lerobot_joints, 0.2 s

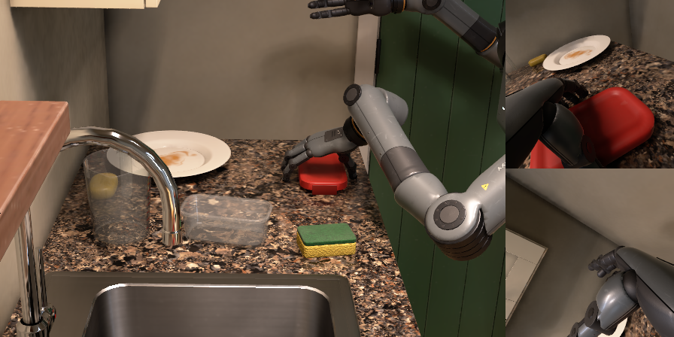R joints -29 54 55 137 -107 42 -70, 456 -324 342, 75 66 3, 65 -72 -22, 96, tips 17 -13 122, 29 106 124, 6 107 125, -18 107 121. L joints 42 22 -48 109 -161 80 -111, 484 -132 13, 5 -32 -95, -99 8 -8, 96, tips 17 23 117, 30 -116 117, 6 -117 118, -19 -117 115. Torso joints 652. Camera 650 1504 722, -1 -92 -39, -100 1 2
{"right_j1.pos": -29.2, "right_j2.pos": 53.9, "right_j3.pos": 54.5, "right_j4.pos": 137.1, "right_j5.pos": -106.9, "right_j6.pos": 42.3, "right_j7.pos": -70.4, "right_grip.pos": 100, "right_thumb_x.pos": 16.8, "right_thumb_y.pos": -12.7, "right_thumb_z.pos": 121.9, "right_index_x.pos": 29.1, "right_index_y.pos": 105.9, "right_index_z.pos": 123.5, "right_middle_x.pos": 5.6, "right_middle_y.pos": 107.0, "right_middle_z.pos": 124.6, "right_ring_x.pos": -18.0, "right_ring_y.pos": 106.8, "right_ring_z.pos": 121.1, "left_j1.pos": 42.4, "left_j2.pos": 21.5, "left_j3.pos": -47.6, "left_j4.pos": 108.6, "left_j5.pos": -160.7, "left_j6.pos": 79.7, "left_j7.pos": -111.3, "left_grip.pos": 100, "left_thumb_x.pos": 16.7, "left_thumb_y.pos": 23.1, "left_thumb_z.pos": 116.7, "left_index_x.pos": 30.2, "left_index_y.pos": -115.7, "left_index_z.pos": 117.3, "left_middle_x.pos": 5.6, "left_middle_y.pos": -117.1, "left_middle_z.pos": 118.4, "left_ring_x.pos": -19.0, "left_ring_y.pos": -117.0, "left_ring_z.pos": 115.5, "t1.pos": 652.2}

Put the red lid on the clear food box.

{"right_j1.pos": -29.2, "right_j2.pos": 53.9, "right_j3.pos": 54.5, "right_j4.pos": 137.1, "right_j5.pos": -106.9, "right_j6.pos": 42.3, "right_j7.pos": -70.4, "right_grip.pos": 100, "right_thumb_x.pos": 16.8, "right_thumb_y.pos": -12.7, "right_thumb_z.pos": 121.9, "right_index_x.pos": 29.1, "right_index_y.pos": 105.9, "right_index_z.pos": 123.5, "right_middle_x.pos": 5.6, "right_middle_y.pos": 107.0, "right_middle_z.pos": 124.6, "right_ring_x.pos": -18.0, "right_ring_y.pos": 106.8, "right_ring_z.pos": 121.1, "left_j1.pos": 42.5, "left_j2.pos": 21.4, "left_j3.pos": -47.5, "left_j4.pos": 108.6, "left_j5.pos": -160.7, "left_j6.pos": 79.8, "left_j7.pos": -111.4, "left_grip.pos": 100, "left_thumb_x.pos": 16.7, "left_thumb_y.pos": 22.0, "left_thumb_z.pos": 117.2, "left_index_x.pos": 30.1, "left_index_y.pos": -115.6, "left_index_z.pos": 117.2, "left_middle_x.pos": 5.6, "left_middle_y.pos": -116.8, "left_middle_z.pos": 118.2, "left_ring_x.pos": -19.0, "left_ring_y.pos": -114.0, "left_ring_z.pos": 117.0, "t1.pos": 652.2}
